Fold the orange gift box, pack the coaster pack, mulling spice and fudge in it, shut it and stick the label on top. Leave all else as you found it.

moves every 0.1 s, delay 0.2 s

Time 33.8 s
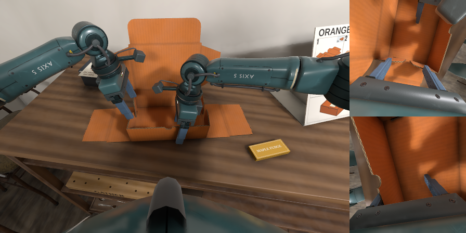C546 R505608338482598492495507600085e582542313 L468591348523597503505502400083e400552298 E498547

R510450500506499500500e516470493 L498528494
R517465502506489500500e517481492
R522483504504479499500
R527494506503474498500
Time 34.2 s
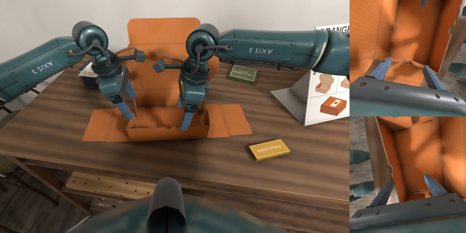C546 R508588338483598498494501600085e586531311 L468592348523597503505502400083e400552298 E498547

R529496507504473498500
R529497507504473498500
R529498508503473497500
R530501509503472497500
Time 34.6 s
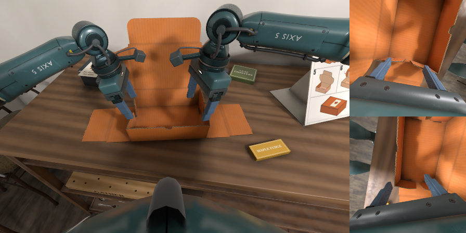C546 R519582340485599499459495591085e594529307 L468591348523597503505502400083e400552298 E498547

R531503510504472498500
R533506512503472499500
R535509514503473500500
R536511515503473500500
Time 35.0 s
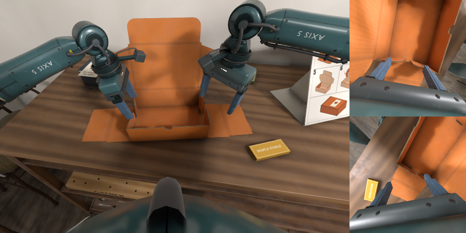C546 R533582343489599499425492566085e602530303 L468591348523597503505502400083e400552298 E498547

R537513515503472500500e514504489
R535513515502472500500
R534514515502473500500
R526521512502479499500
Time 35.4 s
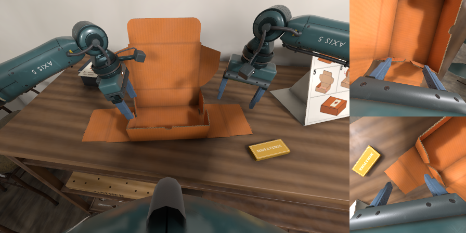C546 R549586348490599499405490529085e609533297 L468592348523597503505502400083e400552298 E498547

R518527508502486499500
R508526504501493500500
R502521502
R499513502
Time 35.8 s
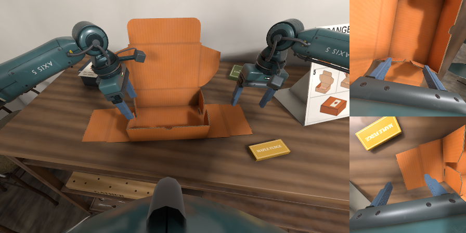C546 R561595353490600499401490497085e612537295 L468592348523597503505502400083e400552298 E498547

hold
hold
hold
hold
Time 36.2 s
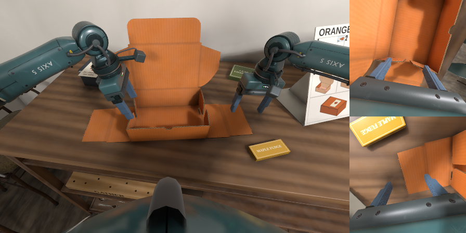C546 R562600353490599499401490495085e612539295 L468592348523597503505502400083e400552298 E498547

hold
R499501500
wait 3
R499506501500500500460 L498528494499500503486
R499511501500500499460 L498528493
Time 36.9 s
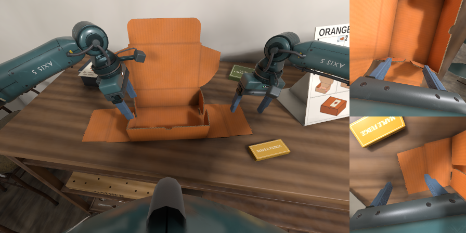C546 R562600353490599499401490495085e612539294 L468592348523597503505502400083e400552298 E498547

R500514501500500499460 L498526493
R500515501500500500464
R500514501 L498524492
R499512501
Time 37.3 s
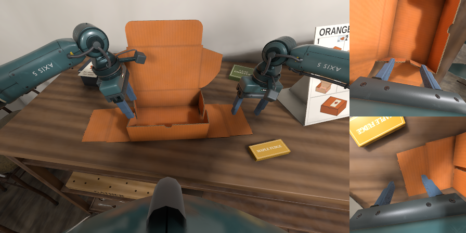C546 R562604353491600500401491495067e612540294 L468593348523597503506502400068e400553298 E498547

R499510501
R500509501
R500506501
hold
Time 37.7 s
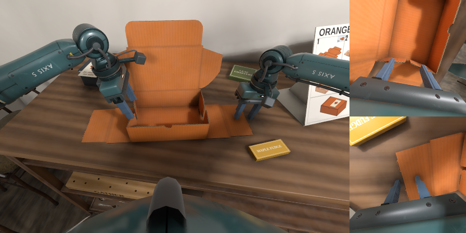C546 R562609353490600499401490495040e612543295 L468593347523597504506502400067e400553298 E498547

hold
R492505499
R486503498
R485503498
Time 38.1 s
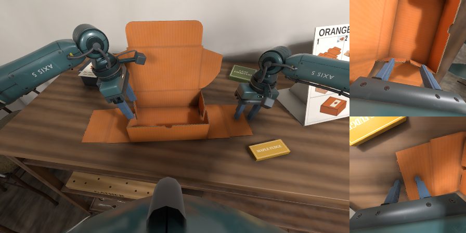C546 R562609353492600500400492496041e611543295 L468593347523597504506502400067e400553298 E498547

R491502499 L498524495499501502500
hold
R494500500
R494499500
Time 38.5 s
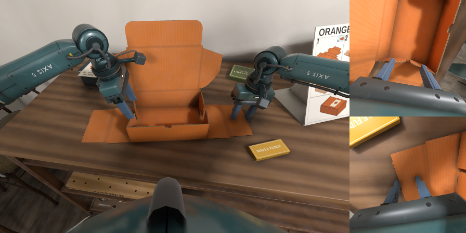C546 R559609353492600500400492496041e610543296 L468593347523597504506503400067e399553297 E498547

R494496500
R493491500
R492487500
R488482499
R484477500499500502500e497488504 Le500507498
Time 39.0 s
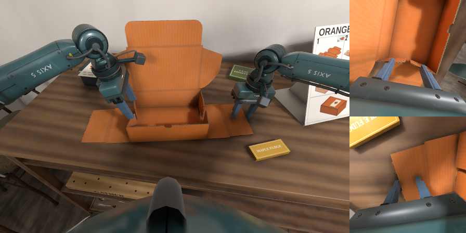C546 R558606353492600500400492496041e610542296 L468593347523597504506503400067e399553297 E498547

R477476500499499509500
R471478499499499516500
R466484499499499520500
R463491499498499521500
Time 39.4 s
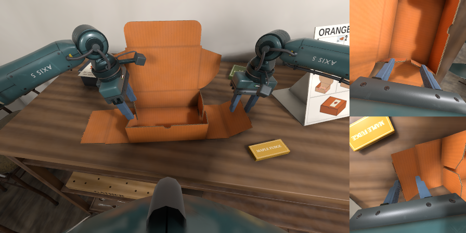C546 R554597352487599499401487496041e610538297 L468593347523597505505504400068e399553297 E498547

R464501499498500521500
R468509499498500520500
R474516500499500512500
R481520500499500503500
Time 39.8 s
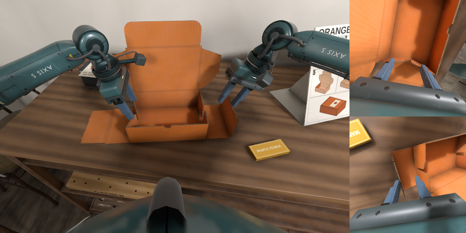C546 R541590352460592499408460496039e611541296 L469593348523597505505504400068e399553298 E498547

R493509500500499494500
R509506501501499486500
R519510503501500483500
R524518503501500482500
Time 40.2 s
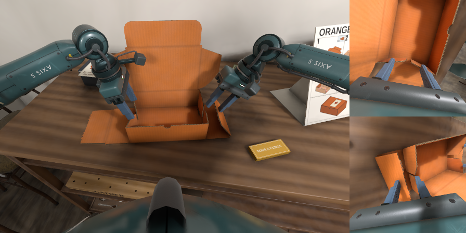C546 R535595351458591498410458495040e608543298 L468593347523597505505504400068e399553297 E498547

R523523503501500482500
R519523502500500483500e493495506
R511514502500500489500
hold
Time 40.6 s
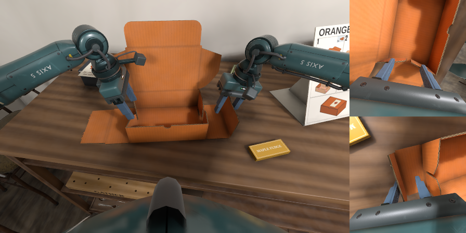C546 R543601352480598499402480495040e607541299 L468593347523597505505504400068e399553297 E498547

hold
hold
R498501501500500495460 L497524495
R498502500501500490500 L497524494
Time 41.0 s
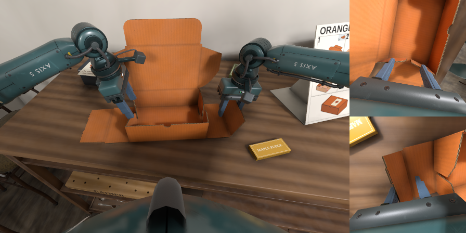C546 R546604352490599499401490495040e605539301 L468592347523597505505504400068e399552297 E498547

R498502501501500492500 L497524493
R498500501500500497500
R497495501 L498524492
R494490500
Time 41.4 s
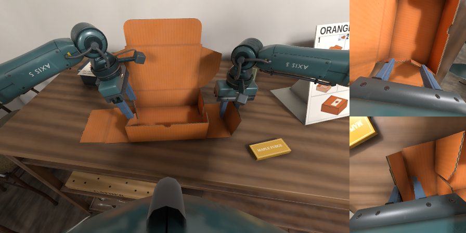C546 R546604352499600500400499495022e602538303 L468592347523597505506504400067e399552297 E498547

R492484500
R489479501
R484476500
R480475500
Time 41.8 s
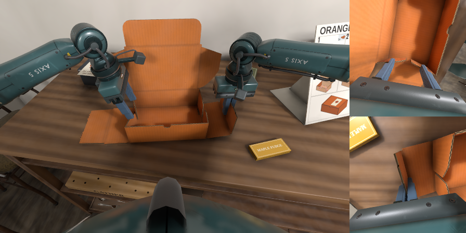C546 R545599351501600500400501495002e601536304 L468592346523597505506504400067e399552297 E498547

R475477499
R472482499
R474488500
R478493500
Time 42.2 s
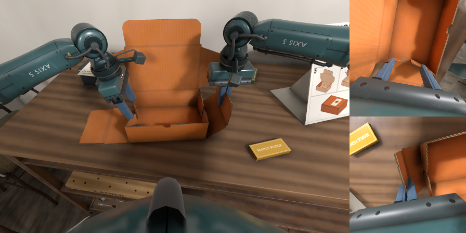C546 R538588351501600500400501495002e597531306 L468592347523597505506503400067e399552297 E498547

R487497500
hold
hold
hold
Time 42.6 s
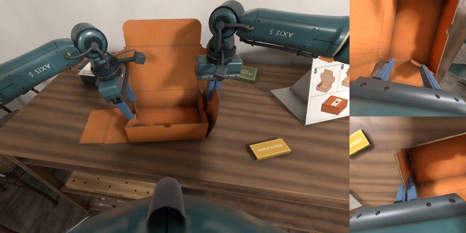C546 R530584351501600500400501495002e591529309 L469592346523597505506503400067e399552297 E498547

R506495500499500501540
R514488499499500502540
R523481500500501504540
R530478502500501507539
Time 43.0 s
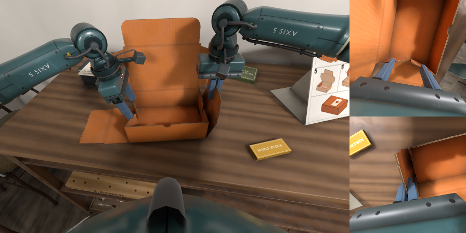C546 R532583350499600500400499495008e592529308 L469592346523597505506504400067e399552297 E498547

R540485504500502510500
R548495505502504514500e544506466
R546508504503505518500
R538518504503506521500
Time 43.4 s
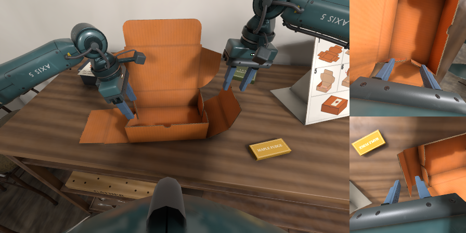C546 R550575351483599502401483498049e610529296 L469592346523597505506504400067e399552297 E498547

R519531504502507525500
R497539503502508527500
R477538501501507525500
R464532499500505522500
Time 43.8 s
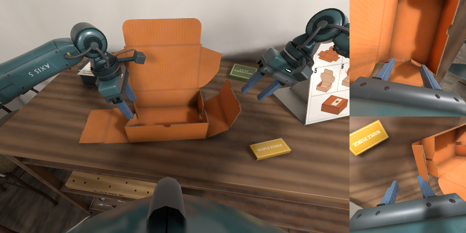C546 R559584352454588508412453505052e621537284 L468591346523597505506504400067e399552297 E498547

R460523499499502517500
R460514499499499513500
R464502499499496508500e490507512
R469493498499493504500e488500516 L497523495
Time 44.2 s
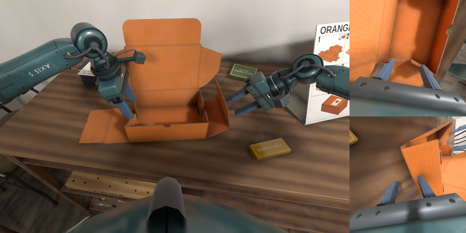C546 R545596351430570512430429509052e622547281 L468591346523597505506504400067e399552297 E498547

R472487497499492502500
R473485497499491500500
R473487498500491497500
R473491499500492493500
